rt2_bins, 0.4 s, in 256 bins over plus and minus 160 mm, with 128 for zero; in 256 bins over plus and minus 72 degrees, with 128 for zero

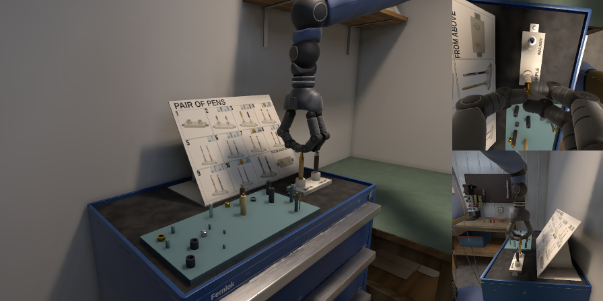R 641 -337 118, 0 0 -100, -99 14 0, 0, tips 0 -11 158, 15 12 161, -15 3 157. Base. Camera 304 400 312, 62 -75 -23, -77 -63 -2

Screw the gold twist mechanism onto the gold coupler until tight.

0 132 126 129 128 128 53 255 128 128 128 128 128 128 128 128 128 128 128 128
